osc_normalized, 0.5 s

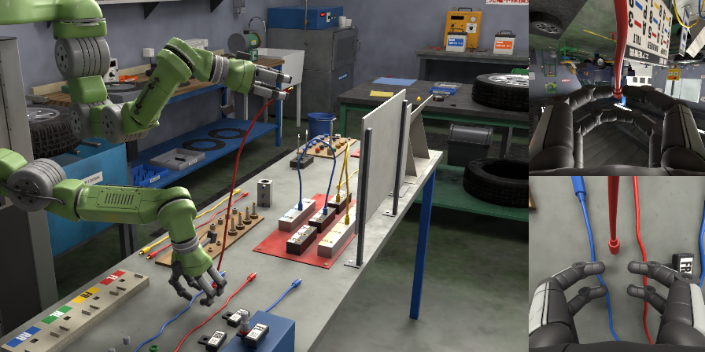R 559 22 17, 9 22 -97, 99 -14 6, 27, tips 19 -22 130, 18 22 131, -18 21 130, -18 -22 130. L 684 211 494, 71 66 -26, -68 74 0, 9, tips 19 13 130, 18 -12 131, -18 -5 129, -18 5 130. Base. Camera 1200 -909 720, -43 84 -34, 89 46 1

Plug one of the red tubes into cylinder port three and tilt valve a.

[0.018, 0.132, -0.038, -0.001, -0.003, 0.011, 0.56, 0.000, 0.000, 0.000, 0.000, 0.000, 0.000, 0.000, 0.000, 0.000, 0.000, 0.000, 0.000, -0.003, 0.002, 0.001, 0.000, 0.000, 0.000, 1.00, 0.000, 0.000, 0.000, 0.000, 0.000, 0.000, 0.000, 0.000, 0.000, 0.000, 0.000, 0.000, 0.000, 0.000, 0.000]
